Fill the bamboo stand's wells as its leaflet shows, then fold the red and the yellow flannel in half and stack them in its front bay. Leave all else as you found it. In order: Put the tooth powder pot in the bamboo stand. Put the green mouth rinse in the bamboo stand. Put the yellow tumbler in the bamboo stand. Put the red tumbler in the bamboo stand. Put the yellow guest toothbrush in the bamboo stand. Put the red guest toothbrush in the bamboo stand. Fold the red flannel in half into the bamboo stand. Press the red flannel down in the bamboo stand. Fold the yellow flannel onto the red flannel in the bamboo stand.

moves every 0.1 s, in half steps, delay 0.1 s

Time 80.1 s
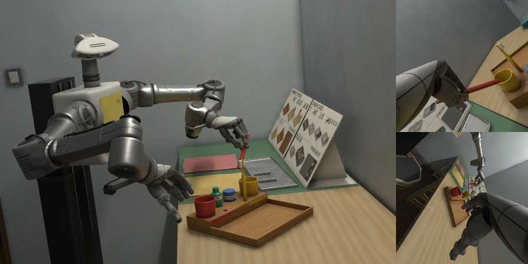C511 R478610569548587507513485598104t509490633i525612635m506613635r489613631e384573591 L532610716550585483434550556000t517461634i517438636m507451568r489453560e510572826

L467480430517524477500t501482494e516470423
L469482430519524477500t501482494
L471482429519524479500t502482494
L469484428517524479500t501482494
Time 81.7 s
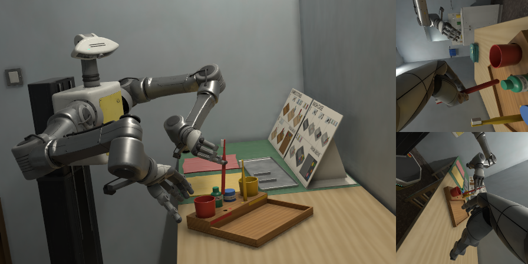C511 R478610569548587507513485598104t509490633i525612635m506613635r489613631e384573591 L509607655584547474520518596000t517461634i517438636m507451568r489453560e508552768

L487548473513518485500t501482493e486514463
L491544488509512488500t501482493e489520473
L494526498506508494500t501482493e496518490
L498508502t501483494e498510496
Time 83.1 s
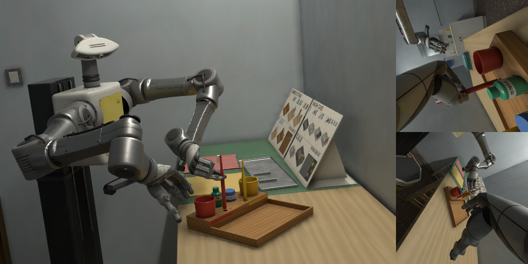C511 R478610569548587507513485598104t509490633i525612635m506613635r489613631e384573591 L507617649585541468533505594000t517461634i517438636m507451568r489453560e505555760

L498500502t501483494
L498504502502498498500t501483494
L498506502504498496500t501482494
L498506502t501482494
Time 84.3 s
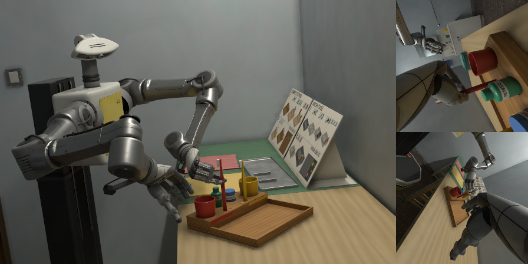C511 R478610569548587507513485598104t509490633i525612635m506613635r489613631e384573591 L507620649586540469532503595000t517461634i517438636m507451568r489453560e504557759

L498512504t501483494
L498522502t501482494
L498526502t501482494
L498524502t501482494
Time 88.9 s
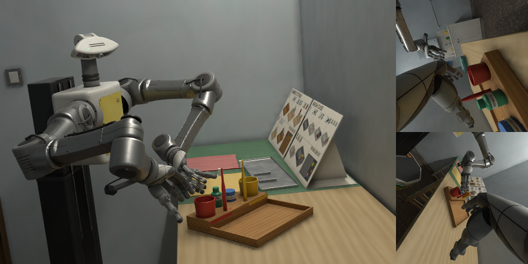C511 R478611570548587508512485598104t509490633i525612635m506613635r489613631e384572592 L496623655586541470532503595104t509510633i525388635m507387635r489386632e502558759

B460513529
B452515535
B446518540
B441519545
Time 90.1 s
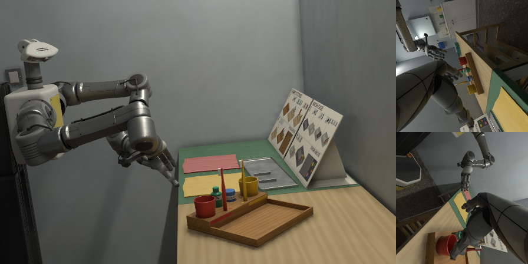C511 R468610641543587523478485596104t509490633i525612635m506613635r489613631e373573629 L455622727592540501497503600104t509510633i525388635m507387635r489386632e426558826

B468511524
B478508516
B489504508
hold
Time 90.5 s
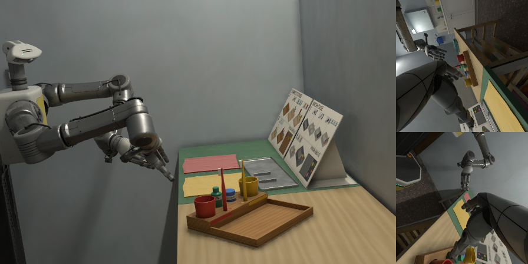C511 R463610655541587527471485594104t509490633i525612635m506613635r489613631e369573636 L444622740591540508490503599104t509510633i525388635m507387635r489386632e407559837

hold
hold
hold
hold
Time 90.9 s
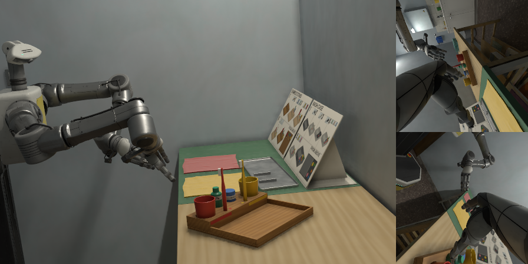C511 R463611656540587527470485594104t509490633i525612635m506613635r489613631e369573637 L444623741591541509489503599104t509510633i525388635m507387635r489386632e406558838

hold
hold
hold
hold
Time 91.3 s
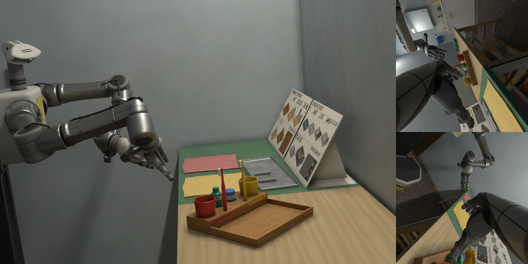C511 R463610656541587527470485594104t509490633i525612635m506613635r489613631e369572637 L443622741591540508489503599104t509510633i525388635m507387635r489386632e406558838

hold
R499500520502510502500t500502501i500498501m500498500r500498500 L503498514496494504500t501496501i500501501m500502500r500503500
R506504542502520506500t501505501i500495501m500494500r500494500 L511500529492488508500t501493501i500505501m500506500r500506500
R513506571502528508500t501508501i500491501m500491500r500491500 L522502547487482511500t502490500i500508500m500509500r500509500
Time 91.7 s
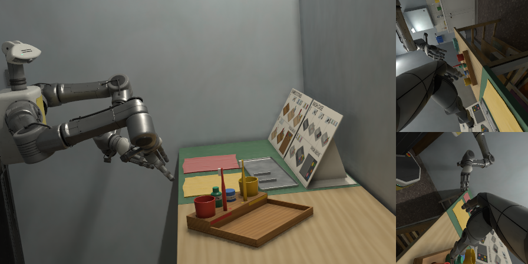C511 R463611657541588526473484595104t509490633i525612635m506612635r489613631e368572636 L444623742591541509488504599104t509509633i525388635m507388635r489387632e407559838

R519510593504532508500t502510500i500492499m500490500r500490500 L529504564485480513500t502490500i500510500m500510500r500510500e500512550
R521514607506534508500t502510500m500489500r500490500 L534506574483478515500t502490500i500510500m500511500r500511500e497512558
R523516611506536508500t502509500m500489500r500489500 L538506578481476515500t502490500i500510500m500511500r500511500e495516562
R523516611506534508500t501509500i500497499m500489500r500489500 L540508582481476517500t502489500i500510500m500511500r500511500e493520566
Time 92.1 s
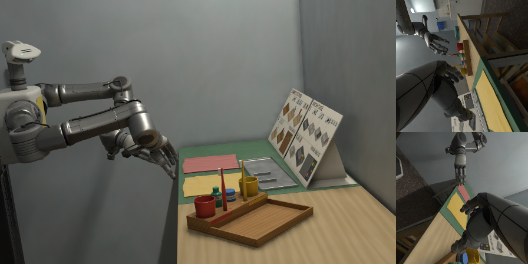C511 R467614675539590519496481598082t511502634i525600636m506601635r489601631e366572635 L450624754584551517473512596081t511497634i525400636m506399635r489399632e406561849

R522516613506534508500t502510500i500493500m500494500r500495500 L540508584483476517500t500501500i500504500m500506500r500505500e491516564
R522516613504534508500t501503500i500490500m500495500r500495500 L540510586483476515500t500496500i500501500m500502500r500505500e487510561
R522516613504534508500t500503500i500495500m500496500r500496500 L540510586483476515500t500499500i500501500m500501500r500501500e485510559
R522516613506532506500t500503500i500495500 L542510588483476515500t501496500i500504500m500504500r500504500
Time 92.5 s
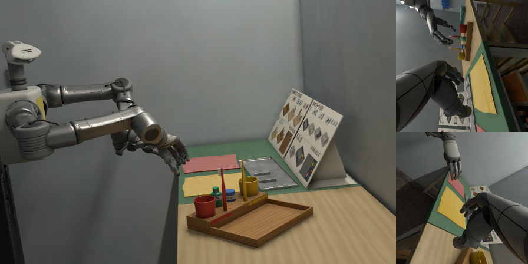C511 R472618694536593512519480596066t512511634i525595635m506591635r489592631e370570637 L457627769575563523457519588066t512490634i525408636m506409635r489408632e404564863

R522518613506532506500t500503500i500498500m500499500 L542510588483476515500t501497500
R522518615506532506500t501514499i500491500m500497500 L542508588483476515500i500501500m500501500
R524518615506532506500t500501500i500498500m500499500 L542510590483476517500t501490499i500504499m500502499e479506551
R524518615504532506500t500507500i500495500m500497500 L542510588483476517500t500499500i500501500m500501500e480500545
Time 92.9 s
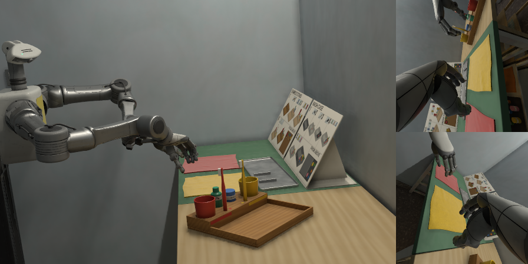C511 R478623719530595506546480587056t513516634i525588635m506587635r489588631e381577643 L467630790560575527438523575059t513486634i525411636m506412635r489412632e400567877

R524518613504534506500t499494500i500502500m500501500 L542510590483476515500t500494500i500504500m500503500e482500539
R524516613504534506500 L542510588483476515500t499504500i500499500m500500501e482502535
R524520613504532506500 L542512588481476515500e482506533
R524520613504532506500 L542512588481476515500i500499500m500499500e485500527
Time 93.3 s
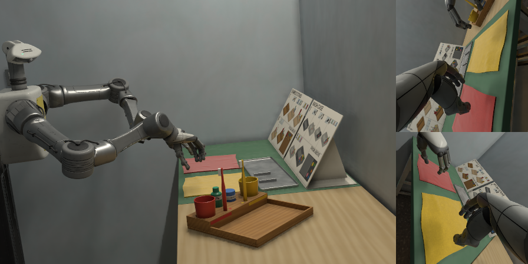C511 R484628743525597502566482573054t513517634i525586635m506587635r489588631e396595659 L476633809545585526423523560051t513481634i525414635m506414635r489412632e395566886

R525520611504532508500 L542512590483476515500
R523518611502534508500 L540510588483476515500
R523522611502534508500 L540514586483476515500
R525520611504534508500 L540512584483476515500
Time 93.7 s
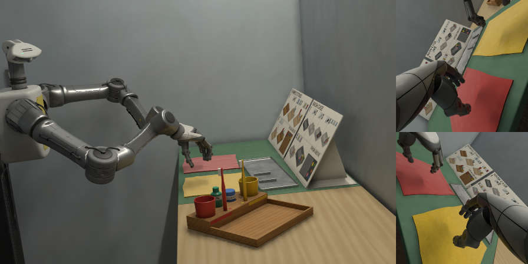C511 R489633765518598499583486554056t513515634i525587635m506587635r489588631e408606682 L485637827530593521411519542056t513485634i525413635m506413635r489412632e392566892

R525522611504534508500 L540512584483476515500
R525522611502536508500 L538512584483476515500e506492492
R523524609502536508500 L536512580483476515500e507492486
R523524605504536508500 L534512576483476515500e515498479
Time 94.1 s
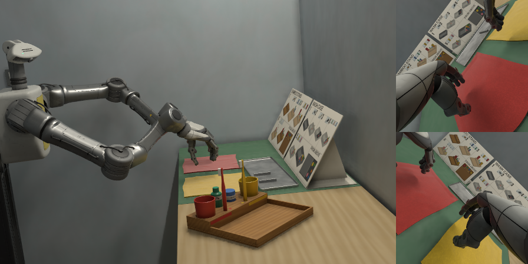C511 R494637785511599499593491535056t513515634i525587635m506587635r489588631e417611709 L493640843517597514404513526056t513485634i525413635m506413635r489412632e392565893

R521522597504536508500 L531516568483476515500e517504471
R518524579504534508500 L524518549487480511500
R513520559502530506500 L515516531490484509500
R505530530502520502500 L503528514496490506500
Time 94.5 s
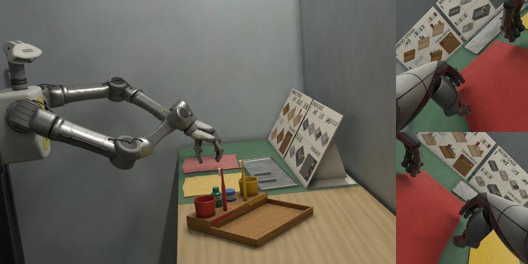C511 R499643806502600499600498509056t513515634i525587635m506587635r489588631e419609737 L500644858504600503400504508056t513485634i525413635m506413635r489412632e394564889

R500534510 L500530502
R498526498 L496520496
R498508498 L496506496
hold
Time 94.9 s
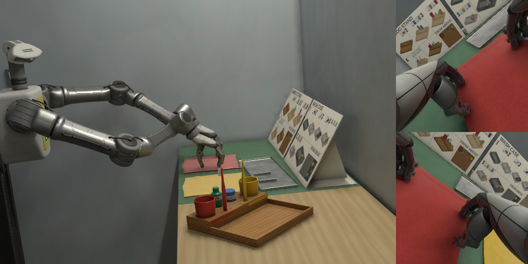C511 R501650812500600500600500498056t513515634i525587635m506587635r489588631e418609744 L501650861500600500400500502056t513485634i525413635m506413635r489412632e395569887

hold
hold
hold
R498498496 L498496496
L496496494
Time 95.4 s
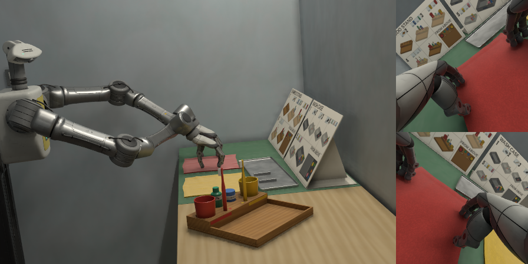C511 R501650812500600500600500498056t513515634i525587635m506587635r489588631e417609744 L501651861500600500400500502056t513485634i525413635m506413635r489412632e395569887

R498498496
L496498498
hold
hold
R498506498t501503500i500497500m500497500r500497500 L496506500t501497500i500503500m500503500r500503500
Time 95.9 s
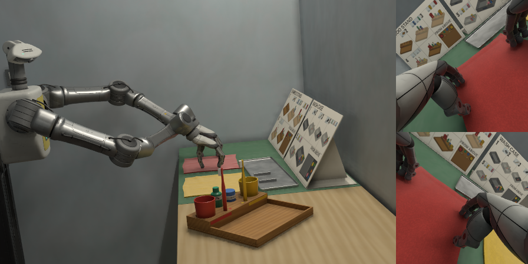C511 R501650812500600500600500498056t513515634i525587635m506587635r489588631e417610744 L501650860500600500400500502056t513485634i525413635m506413635r489412632e395569886

R498514498500500498500t501505500i500495500m500495500r500495500 L496512500500500498500t501495501i500505500m500505500r500505500
R498512500m500495500r500495500 L496510500i500505500m500505500r500505500
Rt501504500i500495500m500495500r500495500 Lt501496500i500505500m500505500r500506500
Ri500495500m500495500r500495500 Lt501495500i500505500m500505500r500506500
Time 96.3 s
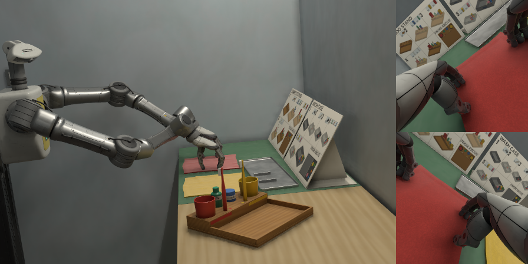C511 R501652812501600500600499498050t513517634i525584635m506583635r489583631e417610744 L501652860501600500400501502049t513482634i525417636m506417635r489417632e395570886

Rt501504500i500495500m500495500r500495500 Li500505500m500505500r500506500
Rt501504500i500495500m500495500r500495500 Lt501495500i500506500m500505500r500506500
Rt501505500i500495500m500494500r500495500 Lt501495500i500506500m500506500r500506500
Ri500495500m500494500r500495500 Lt501494500i500506500m500506500r500506500
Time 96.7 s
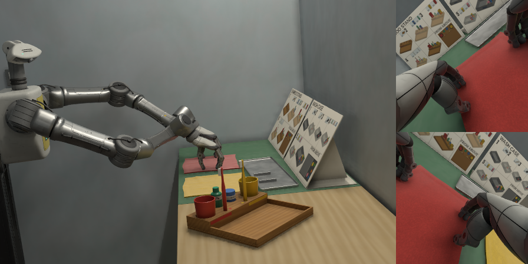C511 R501652812501600500600499498045t513518634i525578636m506579636r489577631e417610744 L501652860501600500400501502041t514480634i525423636m506422636r489425632e395570887

Rt501505500i500495500m500494500r500495500 Lt501494500i500506500m500506500r500506500
Rt501506500i500494500m500494499r500495500 Lt501493500i500507500m500506500r499506500
Ri500494500m500493499r500495500 Lt501493499i500507499m500507499r499506500
Rt501506500i500494500m500493499r500495500 Lt501493499i500507499m500507499r500506500
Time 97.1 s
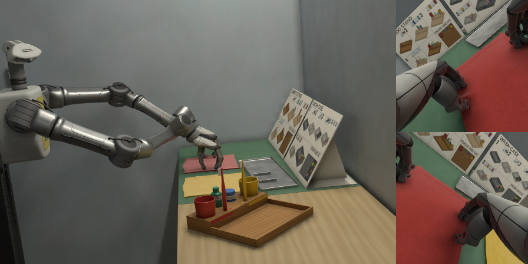C511 R501652812501600500600499498039t514520634i525574636m506575636r489572631e417610744 L501652860501600500400501502033t514476635i525428636m506427636r489431632e395570886

Rt501507500i500493500m500494500r500495500 Lt501493499i500507499m500507499r500506500
Rt501508500i500493500m500495500r500495500 Li500505500m500506500r500506499
Rt501508500i500492500m500494500r500495500 Lt501495500i500505500m500506500r500506499
Rt502509499i500492499m500494499r500495500 Lt501495500i500505500m500506500r500506500
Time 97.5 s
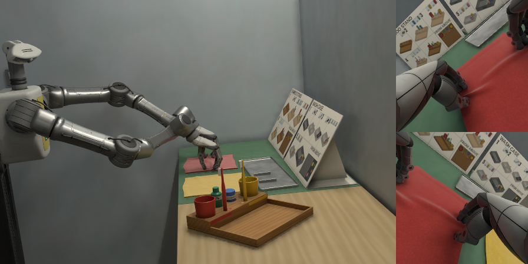C511 R501652812501600500600499498028t514523635i525567636m507568636r489565631e417610744 L501652860501600500400501502019t515470634i525436636m507434636r488440631e395570886

Rt501505499i500491499m500494499r500495500 Lt501495500i500506500m500507499
Ri500491499m500494499r500495500 Lt501494500i500506500m500507499r500505500
Rm500495500r500495500 Lt501493500i499506500m500508499r500505500
Ri499492499m500495500r500494500 Lt501492500i499507499m500507499
